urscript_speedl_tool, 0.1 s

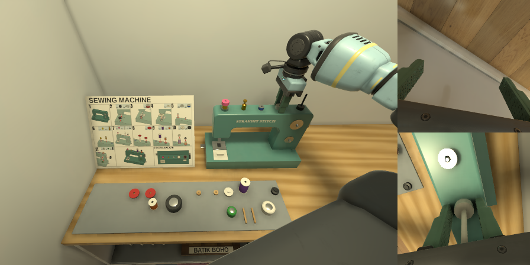R 297 362 529, -1 100 1, 3 -1 100, 35. L -318 1018 -243, -12 99 -2, 37 3 -93, 110. Base. Head -22 43. Camera 1390, 0 68 73, 100 0 0

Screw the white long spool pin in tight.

speedl(in_tool([-0.003, 0.003, 0.002, 0.02, 0.02, -2.02]), a=5) # right
rq_move(174) # right
speedl(in_tool([0.000, 0.000, 0.000, 0.00, 0.00, 0.00]), a=5) # left
rq_move(0) # left
set_base([0.000, 0.000, 0.00])
set_head([0.00, 0.00])
